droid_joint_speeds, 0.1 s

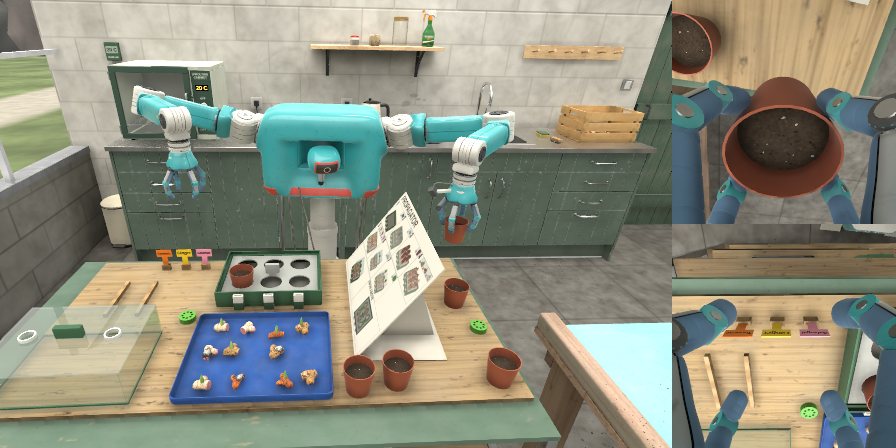R joints 72 101 -62 128 107 -87 -5, 326 -393 246, 0 -1 -100, 64 77 0, 80, tips 0 -46 123, 46 0 123, 0 46 123, -47 0 123. L joints 66 89 -62 111 -81 86 -83, 404 410 201, 0 -1 -100, -51 -86 0, 59, tips 0 36 123, 36 0 123, 0 -36 123, -36 0 123. Torso joints 538. Base. Camera 1414 94 692, -89 -3 -45, -4 100 2

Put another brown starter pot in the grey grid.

[0.01, 0.01, 0.01, -0.01, 0.02, -0.01, -0.01, 0.37, 0.000, 0.000, 0.000, 0.000, 0.000, 0.000, 0.000, 0.000, 0.000, 0.000, 0.000, 0.000, 0.89, 0.03, -0.17, -0.25, 0.46, 0.58, -0.01, 0.65, 0.000, 0.000, 0.000, 0.000, 0.000, 0.000, 0.000, 0.000, 0.000, 0.000, 0.000, 0.000, -0.007, 0.000, 0.000, 0.00]
